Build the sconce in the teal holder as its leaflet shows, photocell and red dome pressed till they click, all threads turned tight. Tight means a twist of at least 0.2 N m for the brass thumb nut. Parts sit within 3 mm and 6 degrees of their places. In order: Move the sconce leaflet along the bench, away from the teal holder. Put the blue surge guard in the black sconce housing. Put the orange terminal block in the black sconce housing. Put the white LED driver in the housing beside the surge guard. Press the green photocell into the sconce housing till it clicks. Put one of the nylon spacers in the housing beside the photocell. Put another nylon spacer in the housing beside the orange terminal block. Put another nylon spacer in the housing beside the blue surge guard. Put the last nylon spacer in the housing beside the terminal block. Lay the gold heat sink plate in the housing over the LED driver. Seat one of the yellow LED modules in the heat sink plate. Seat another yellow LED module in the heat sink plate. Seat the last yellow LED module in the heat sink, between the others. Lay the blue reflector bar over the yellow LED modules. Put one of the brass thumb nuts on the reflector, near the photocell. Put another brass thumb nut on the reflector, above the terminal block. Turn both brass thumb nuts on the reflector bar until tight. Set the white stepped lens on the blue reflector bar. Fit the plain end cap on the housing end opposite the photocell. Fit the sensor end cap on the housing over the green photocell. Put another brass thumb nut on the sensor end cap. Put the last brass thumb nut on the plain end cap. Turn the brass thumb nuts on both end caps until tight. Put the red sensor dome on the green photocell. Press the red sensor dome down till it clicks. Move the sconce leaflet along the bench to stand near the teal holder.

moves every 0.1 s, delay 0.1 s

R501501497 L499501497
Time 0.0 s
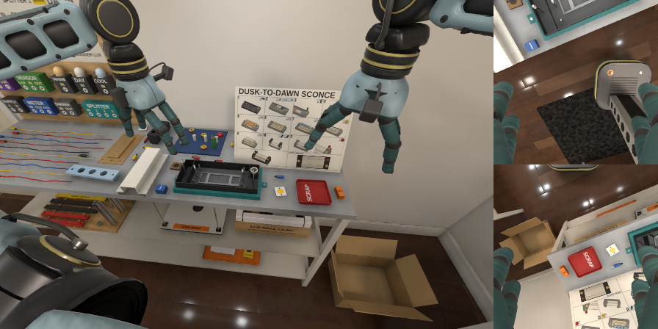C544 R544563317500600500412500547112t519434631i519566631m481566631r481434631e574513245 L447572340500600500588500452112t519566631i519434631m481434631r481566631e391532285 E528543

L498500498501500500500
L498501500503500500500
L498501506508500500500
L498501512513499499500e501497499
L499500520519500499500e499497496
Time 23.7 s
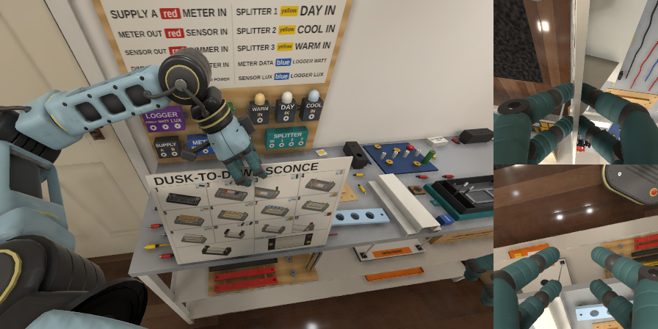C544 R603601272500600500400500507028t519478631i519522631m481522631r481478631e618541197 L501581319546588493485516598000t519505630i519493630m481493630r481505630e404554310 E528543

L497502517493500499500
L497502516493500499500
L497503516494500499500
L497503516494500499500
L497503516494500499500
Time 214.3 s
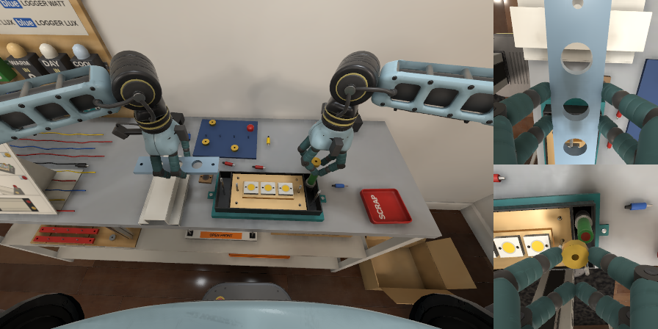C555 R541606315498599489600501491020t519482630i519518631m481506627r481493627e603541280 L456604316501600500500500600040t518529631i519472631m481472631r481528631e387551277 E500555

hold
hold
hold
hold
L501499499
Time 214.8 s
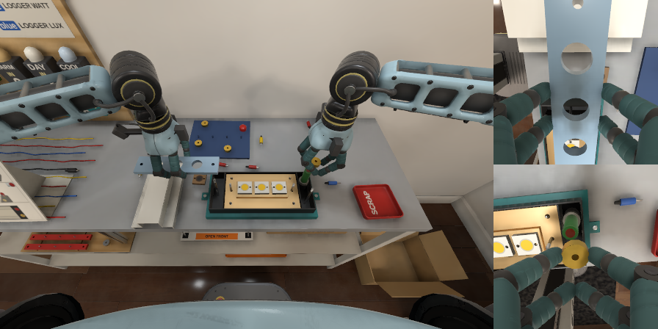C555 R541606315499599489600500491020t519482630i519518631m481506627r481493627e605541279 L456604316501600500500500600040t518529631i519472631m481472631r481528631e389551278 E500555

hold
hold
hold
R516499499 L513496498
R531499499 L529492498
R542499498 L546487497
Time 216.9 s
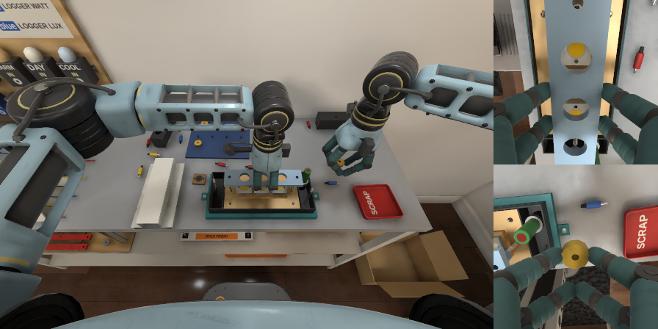C555 R556606315499599489600500491020t519482630i519518631m481506627r481493627e613544270 L508615313501600500500500600040t518529631i519472631m481472631r481528631e433555300 E500555

L498500499
hold
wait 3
R498499499
hold
hold
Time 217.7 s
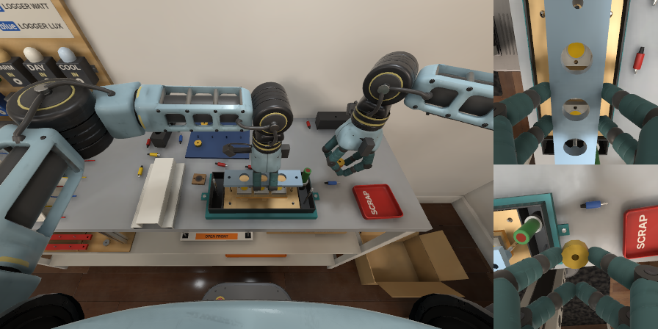C555 R556606315499599489600500491020t519482630i519518631m481506627r481493627e613544270 L508616313501600500500500600040t518529631i519472631m481472631r481528631e433555300 E500555

hold
hold
L499500499e502496501
L499502499e502497500
L498504499
L498505499
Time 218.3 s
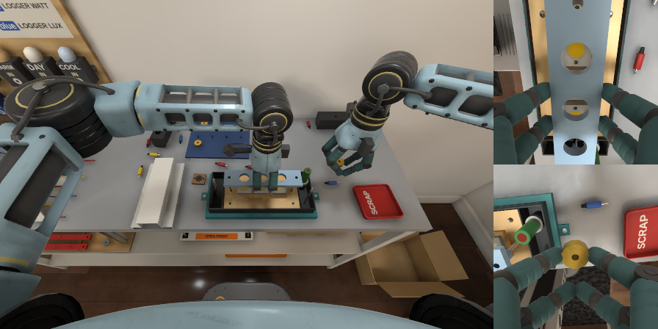C555 R555606315499599489600500491020t519482630i519518631m481506627r481493627e612544270 L508616313501600500500500600040t518529631i519472631m481472631r481528631e433554300 E500555

L498506499
L499506499
L499506499
L499506499
L499506499
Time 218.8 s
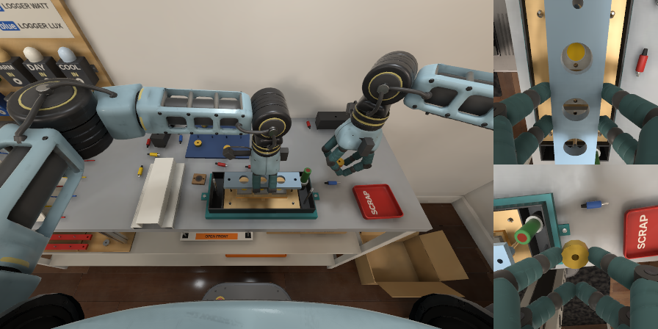C555 R555606315499599489600500491020t519482630i519518631m481506627r481493627e612544270 L508619313501600500500500600040t518529631i519472631m481472631r481528631e433555300 E500555

L499506499
L499506499
L499506499
L499506499
L499505499
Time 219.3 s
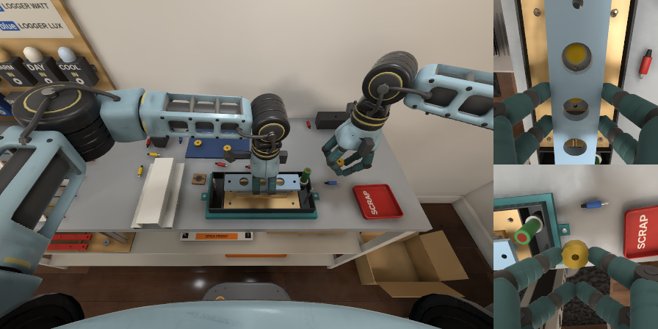C555 R555606315499599489600500491020t519482630i519518631m481506627r481493627e612544270 L508621313501600500500500600040t518529631i519472631m481472631r481528631e433556300 E500555

L499505499
L499506499
L499506499
L499506499
L499506499
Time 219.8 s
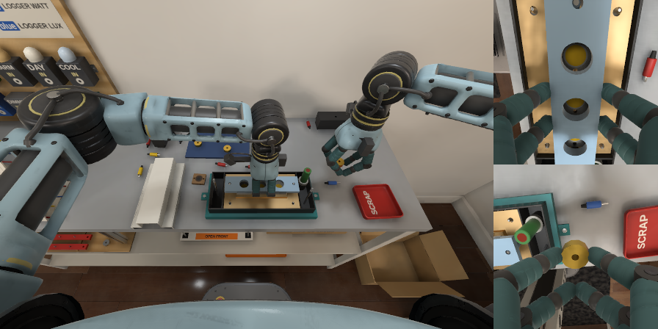C555 R555606315499599489600500491020t519482630i519518631m481506627r481493627e612544270 L508624313501600500500500600040t518529631i519472631m481472631r481528631e433558300 E500555

L499506499
L499504499
L499502499
hold
hold
L499501499t500494499i500510498m500510498r500490498
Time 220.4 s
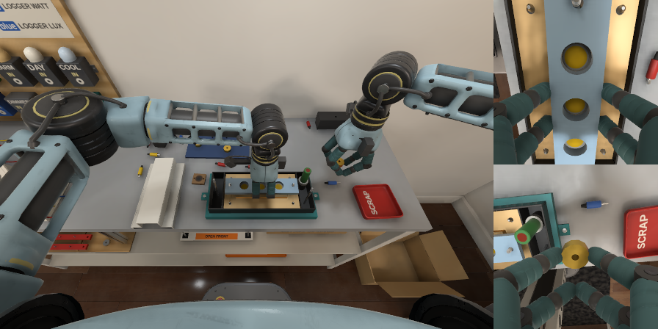C555 R555606315499599489600500491020t519482630i519518631m481506627r481493627e612544270 L508626314501600500500500600042t518529631i519471631m481471631r481529631e433559300 E500555

Lt500499500i500499500m500499500r500499500
Lt500502500i500498500m500498500r500502500
Lt500504500i500496500m500496500r500504500
Lt500505500i500495500m500495500r500505500
Lt500505500r500505500
Lt500503500r500503500
Lt500501500
hold
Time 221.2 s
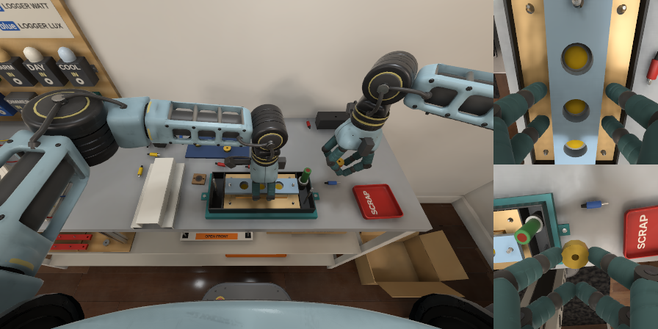C555 R555606315499599489600500491020t519482630i519518631m481506627r481493627e612544270 L508627313501600500500500600054t518535631i519465631m481465631r481535631e433559300 E500555

hold
L499494499
L499483499
L497471503
L494462509500499500500
L488461521500496499500
L480466537500494498500
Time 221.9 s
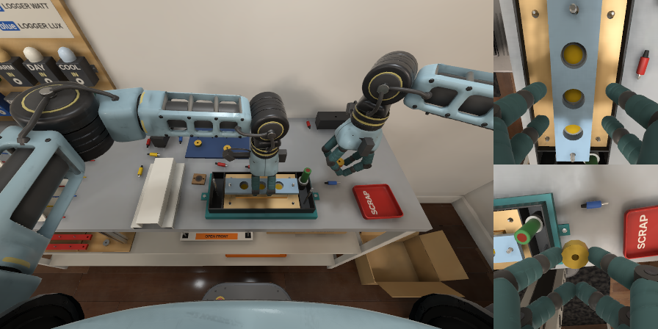C555 R555606315499599489600500491020t519482630i519518631m481506627r481493627e612544270 L507619315501600500499500600054t518535631i519465631m481465631r481535631e432555300 E500555

L473473551501491497500
L469479559501490496500
L467483562501489496500
L466486563501489496500
L467497561501490496500
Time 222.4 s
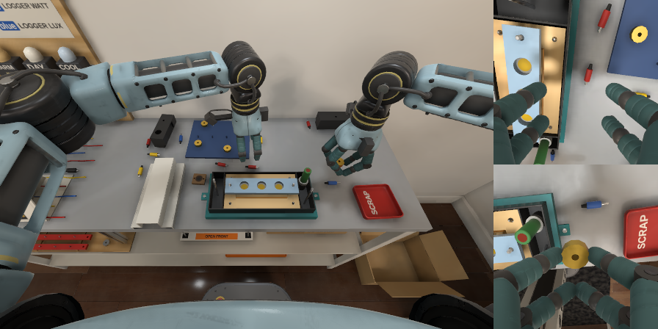C555 R555606315499599489600500491020t519482630i519518631m481506627r481493627e613544270 L497607335505600501487500599054t518535631i519465631m481465631r481535631e427551299 E500555

L470514555502491497500
L476533543502492498500
L484546527502495499500
L492549512
L497544503
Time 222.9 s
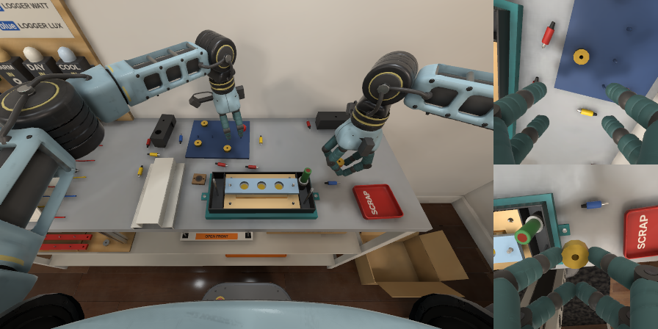C555 R556606315499599489600500491020t519482630i519518631m481506627r481493627e613544270 L486614357510600502475501597054t518535631i519465631m481465631r481535631e429555299 E500555

L499533499
hold
hold
hold
hold
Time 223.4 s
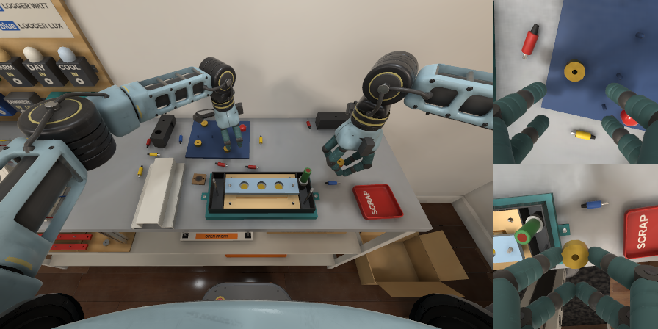C555 R556606315499599489600500491020t519482630i519518631m481506627r481493627e613544270 L486627358510600503475500597054t518535631i519465631m481465631r481535631e430561299 E500555

L499508499t500495500i500505500m500505500r500495500
L498515499500499499500
Rt500509498i500483493 L498522498t500495500i500505500m500505500r500495500
L499522498t500495500i500505500m500505500r500495500
L499521498t500495500i500505500m500505500r500495500
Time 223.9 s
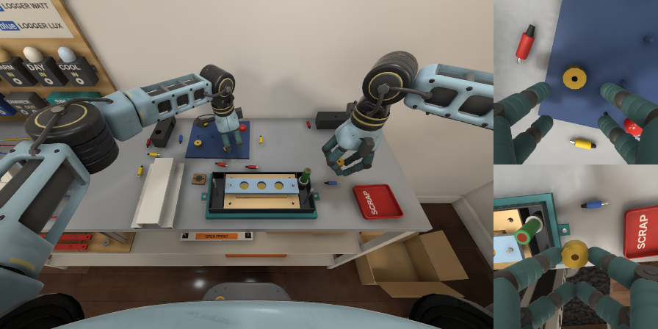C555 R555606315499599489600500491020t519481631i519517630m481506627r481493627e613544270 L485632358510599503474500596044t518530631i519470631m481470631r481530631e431563299 E500555

L499517498t500499500i500502500m500502500r500498500
L499511499t500495499i500509498m500509498r500491498
Lt500497499i500504499m500504499r500496499
Lt500492499i500511498m500511498r500489498
Lt500501501i500497501m500498501r500503501
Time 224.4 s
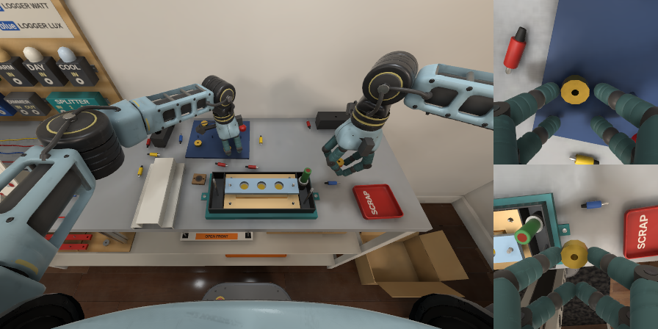C555 R555606315499599489600500491020t519481631i519517630m481506627r481493627e613544270 L485638358510599503474500596030t518524630i519477630m481477630r481523630e432567298 E500555

Lt500503501m500496501
Lt500505501
Lt500491501i500509501m500506501r500491501
L499500500t500498500i500504500m500504500r500496500
Lt500493498i500511497m500511497r500490497
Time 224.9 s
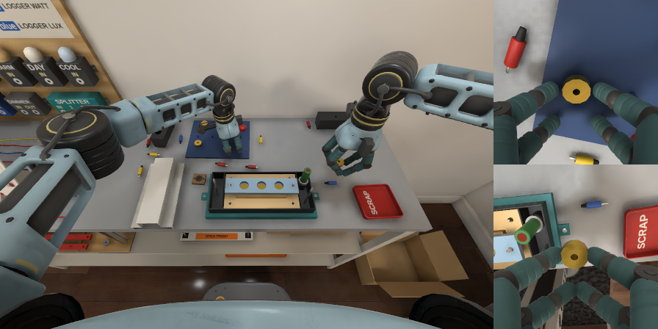C555 R555606315499599489600500491020t519481631i519517630m481506627r481493627e613544270 L485638358510599503474500596026t518521632i519478631m481478631r481521631e432567298 E500555

Lt500488496i500517494m500518494r500484494
Li500517494r500484494
Lr500489496
Lm500504499r500496499
hold
R498498498 L499498499
R487493496 L499490499
